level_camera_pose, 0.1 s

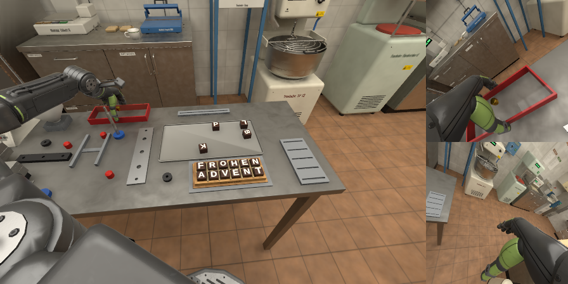R 533 141 67, 0 100 0, 45 0 89, 96, tips 15 -12 123, 21 106 124, 4 106 125, -13 107 122, -28 104 102. L -390 450 603, 0 100 0, 10 0 -100, 85, tips 15 1 124, 24 -99 125, 6 -99 125, -10 -40 62, -21 -40 56. Base. Head 27 47. Camera 490, 0 73 69, 100 0 0
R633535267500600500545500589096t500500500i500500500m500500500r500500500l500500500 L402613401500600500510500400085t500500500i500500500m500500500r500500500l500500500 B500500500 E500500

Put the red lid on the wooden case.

L406608401500600500510500400071t500486501i500506501m500506500r500500497l500500499
